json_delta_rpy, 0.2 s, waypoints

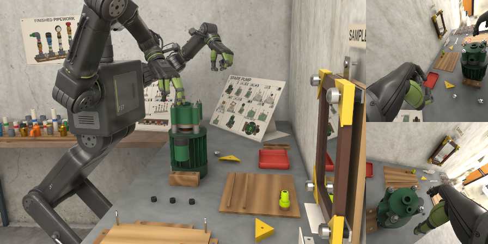R 295 -40 285, 3 -2 -100, 81 -58 4, 96, tips 16 -9 124, 22 103 125, 5 101 126, -10 40 66, -22 39 59. L 371 297 338, 0 -26 -97, -82 55 -15, 8, tips 18 -30 106, 18 -64 108, 6 -44 74, -10 -40 66, -22 -39 60. Base. Camera 724 -1034 487, -36 90 -25, 93 36 -5

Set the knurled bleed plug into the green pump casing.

{"right": {"position": {"x": -0.1, "y": -0.1, "z": 0.1}, "thumb": {"thumb_x": -0.5, "thumb_y": -3.1, "thumb_z": -0.6}, "index": {"index_x": 2.3, "index_y": 3.5, "index_z": -0.8}, "middle": {"middle_x": 1.4, "middle_y": 5.6, "middle_z": 0.0}, "ring": {"ring_x": 0.0, "ring_y": -0.1, "ring_z": 0.0}, "little": {"little_x": 0.3, "little_y": -0.6, "little_z": -0.7}}, "left": {"position": {"x": 0.0, "y": -0.2, "z": 0.0}, "thumb": {"thumb_x": -0.1, "thumb_y": 0.0, "thumb_z": 0.4}, "index": {"index_x": 0.0, "index_y": 0.1, "index_z": -0.1}, "middle": {"middle_x": -0.1, "middle_y": -0.1, "middle_z": -0.5}, "ring": {"ring_x": 0.0, "ring_y": -0.1, "ring_z": -0.3}, "little": {"little_x": 0.2, "little_y": 0.1, "little_z": -0.5}}}
